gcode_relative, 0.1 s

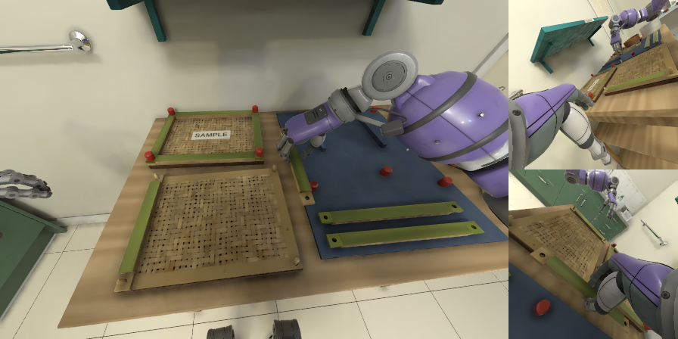R 482 -135 81, 18 3 -98, -2 100 3, 21, tips 15 29 124, 24 66 125, 7 65 125, -10 44 56. L 372 432 86, 23 -26 -94, -62 71 -34, 92, tips 15 7 125, 21 -100 126, 4 -100 125, -12 -101 122. Base. Head -5 50. Camera 189 -7 386, 64 -6 -77, -9 -100 0

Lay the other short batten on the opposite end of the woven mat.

T1 G91 G1 X-23.8 Y10.9 Z-0.6 A0.1 B0.0 C0.2 S6.7
T2 G91 G1 X0.0 Y0.0 Z0.0 A0.0 B0.0 C0.0 S92.2
